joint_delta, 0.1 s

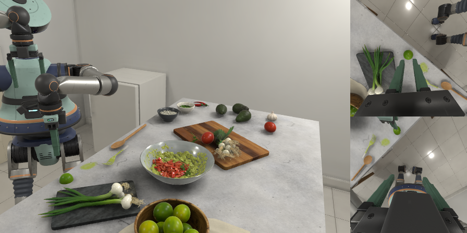R joints 137 2 -96 75 -43 98 -106, 345 43 311, 0 0 -100, 0 -100 0, 80. L joints 93 20 -77 69 -92 104 -42, 529 119 125, -1 -1 -100, -100 0 1, 22. Torso joints 343. Camera 1399 223 575, -87 32 -37, 33 94 3

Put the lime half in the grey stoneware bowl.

L499500500500500500500478
